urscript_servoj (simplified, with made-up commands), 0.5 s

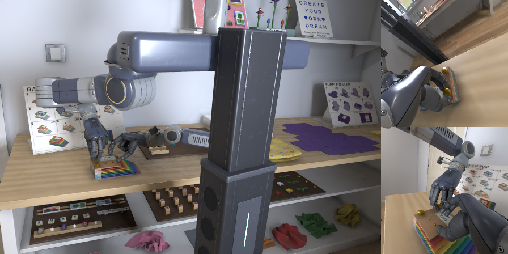R joints 45 20 -95 97 25 -24 28, 418 132 70, 7 67 -74, 81 39 43, 29, tips 16 25 124, 23 69 125, 6 69 125, -10 40 66, -22 39 60. L joints 25 78 -99 52 108 -106 -144, 472 200 63, 0 0 -100, 99 13 0, 18, tips 15 -31 124, 24 -63 125, 6 -64 124, -10 -43 56, -22 -42 51. Torso joints 581. Base. Camera -657 515 556, 79 -53 -30, -54 -84 6
right: servoj([0.7888, 0.3574, -1.6627, 1.6994, 0.4441, -0.4222, 0.4898])
right: rq_move(179)
right: set_thumb([0.016, 0.025, 0.124])
right: set_index([0.023, 0.069, 0.125])
right: set_middle([0.006, 0.069, 0.125])
right: set_ring([-0.010, 0.040, 0.066])
right: set_little([-0.022, 0.039, 0.060])
left: servoj([0.4437, 1.3685, -1.7301, 0.9085, 1.8773, -1.8535, -2.5185])
left: rq_move(208)
left: set_thumb([0.015, -0.031, 0.124])
left: set_index([0.024, -0.063, 0.125])
left: set_middle([0.006, -0.064, 0.124])
left: set_ring([-0.010, -0.043, 0.056])
left: set_little([-0.022, -0.042, 0.051])
set_torso([0.581])
set_base([0.000, 0.000, 0.0000])

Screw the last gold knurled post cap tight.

right: servoj([0.7870, 0.3542, -1.6687, 1.6792, 0.4411, -0.4088, 0.4828])
right: rq_move(145)
right: set_thumb([0.008, 0.013, 0.125])
right: set_middle([0.006, 0.070, 0.125])
right: set_little([-0.021, 0.039, 0.060])
left: servoj([0.7406, 1.3223, -1.6472, 1.1189, 2.0074, -1.5450, -1.8299])
left: rq_move(176)
left: set_thumb([0.015, -0.024, 0.124])
left: set_index([0.024, -0.069, 0.125])
left: set_middle([0.006, -0.068, 0.125])
left: set_ring([-0.010, -0.041, 0.062])
left: set_little([-0.021, -0.039, 0.058])
set_torso([0.582])
